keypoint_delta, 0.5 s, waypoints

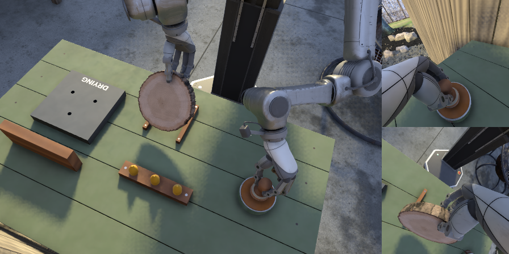R -26 614 557, -15 81 -57, 48 56 68, 20, tips 15 30 133, 31 65 134, 6 67 134, -11 67 131. L 227 713 264, -24 94 -23, -69 0 72, 16, tips 16 -33 133, 26 -64 135, 7 -66 135, -11 -47 60. Base. Camera 791, 4 85 53, 100 -4 0

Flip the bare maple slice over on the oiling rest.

R505538531506472475480463452t503546476i491476488m500491496r500491496 L501503500510499490489499512t496486496i499505498m500505498r500500500 B500500500
